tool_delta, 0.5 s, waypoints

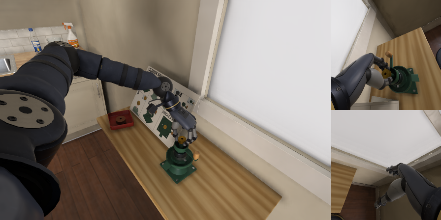R 327 112 123, 0 100 0, 94 0 34, 96, tips 15 -12 123, 21 106 124, 4 106 125, -13 107 122, -28 104 102. L 87 485 475, -1 100 0, -88 -1 47, 22, tips 17 -28 124, 24 -63 125, 6 -66 125, -10 -43 56, -22 -42 51. Camera 661, 3 59 81, 100 -5 0

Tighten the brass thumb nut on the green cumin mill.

R501501500500500500500 L497501500500499620485t496486496i499507498m500507498r500500500l501500501
